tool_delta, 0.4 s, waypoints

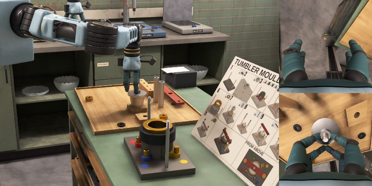R -25 483 1456, 0 100 0, -9 0 -100, 19, tips 18 -17 130, 19 18 131, -19 5 126, -19 -5 126. L -295 329 1838, 0 100 0, 68 0 -73, 112, tips 19 66 131, 19 -66 131, -19 -66 131, -19 66 131. Base. Camera 576, 0 32 95, 100 -1 0

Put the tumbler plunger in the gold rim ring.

R511509467500500500485t501523490i500467482m500481488r500520489 L500500500500500500500 B500501500
